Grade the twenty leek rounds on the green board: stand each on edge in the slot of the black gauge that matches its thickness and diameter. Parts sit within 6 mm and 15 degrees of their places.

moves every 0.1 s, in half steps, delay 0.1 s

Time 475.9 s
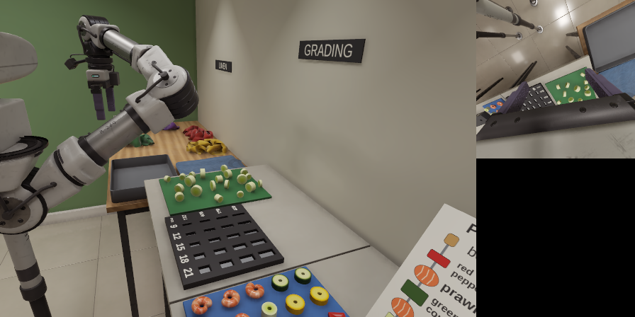C521 R403549460500600500483500599110e465522404

hold
B500502502
B502509508
B503518516
B504526523
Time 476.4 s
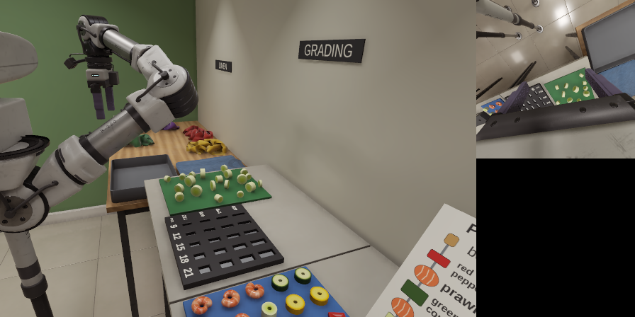C521 R401549462500600500482500598110e465522406

B505533529
B506537532
B506539534
B506538534
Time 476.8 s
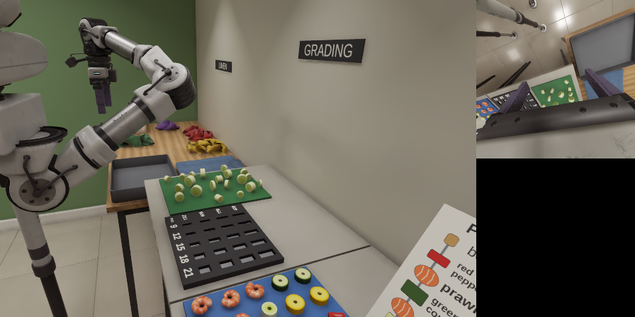C521 R392549482500600500474500597110e460522429

B505536532
B505531528
B504524522
B503516515
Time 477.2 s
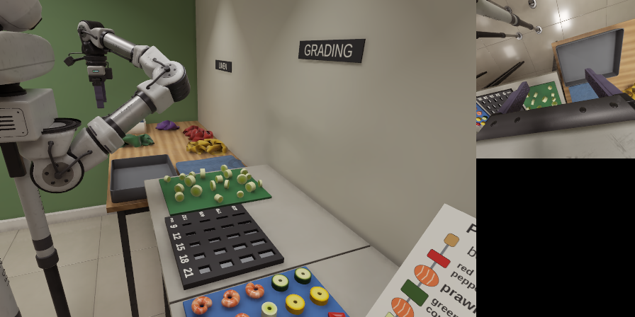C521 R380549501500600500465500594110e453522455

hold
hold
hold
hold
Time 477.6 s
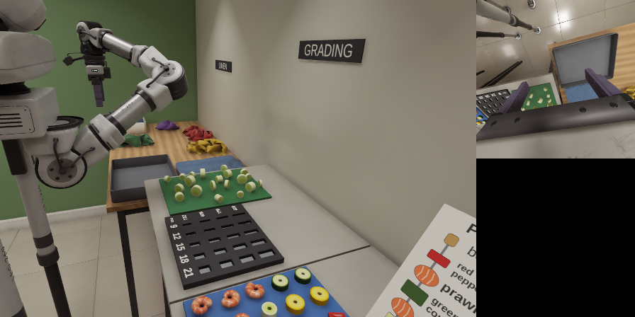C521 R378549504500600500464500593110e450522462

hold
hold
hold
R513506494500510500460
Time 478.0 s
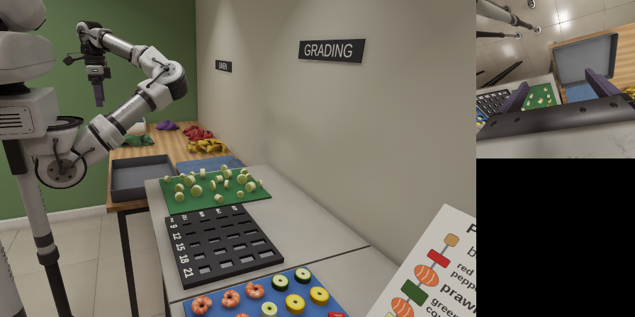C521 R378549504500600500464500593110e451522462

R531514489500522500460
R556528478500542500460
R578538469500558500500
R593546464500568500500
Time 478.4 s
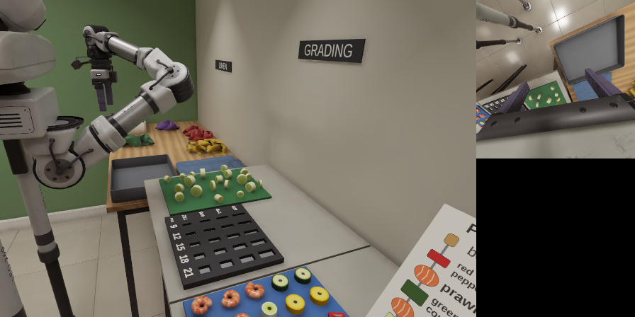C521 R386553501500600500484500599110e455523456

R597546462500572500500
R600548461500574500500
R600548461500574500460
R599550463498572499460
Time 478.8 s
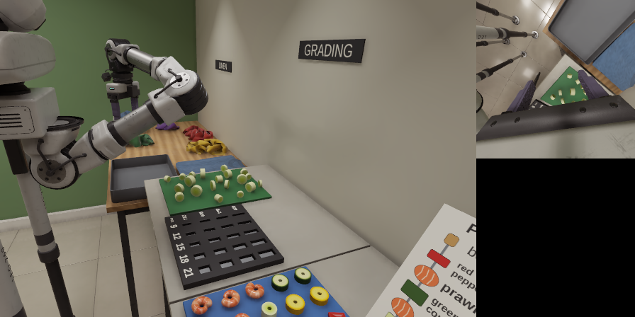C521 R406563493500600500536500593078e467527434

R599550463498572499466
R599550463500572500500
R597548462501572498500
R597548462499572497500
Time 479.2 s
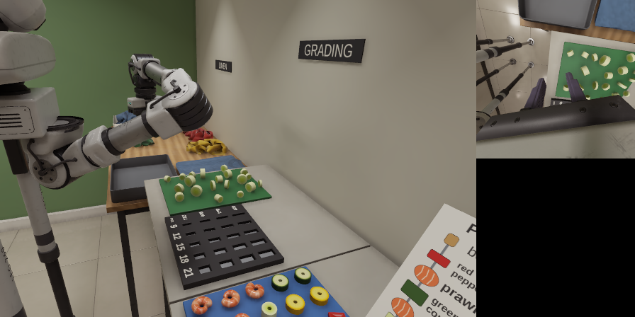C521 R427574485499600500578500563037e472531411

R599550463498572499500
R599552463500572500500
R599552463500572500500
R596552463501572498500
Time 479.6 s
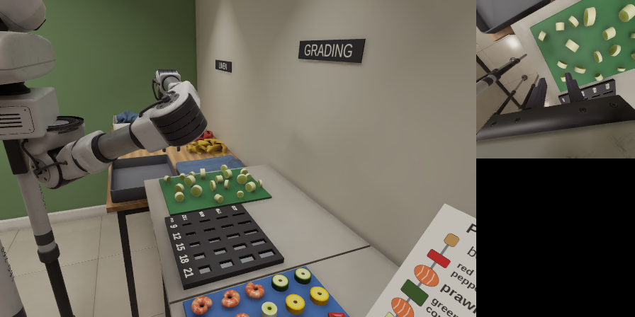C521 R447584477500600500599500516037e470534392

R596552463501572498500
R596552463498572499500
R596554463498570499500
R595556465501568498500
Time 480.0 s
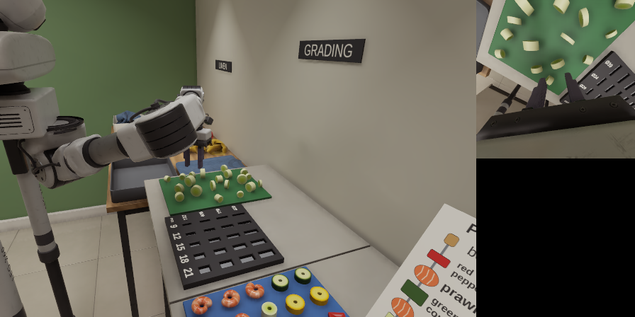C521 R467595469500600499593500464037e467537380

R590558466501566498500
R572552472500554500500
R552542481500538500500
R531528489499522497500
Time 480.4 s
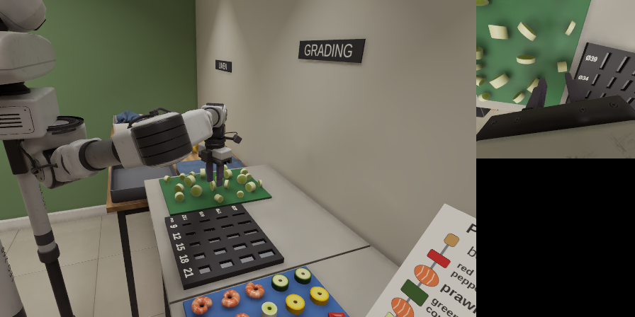C521 R484607462499600500570500429037e466540375

R512516496
R503506499500502500500
hold
hold
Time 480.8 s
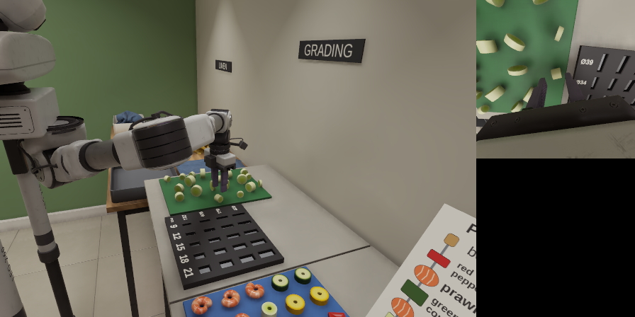C521 R487610461500600500565500424037e466541374

hold
R498512496
R497524493500498500500
R498532496
R498532499
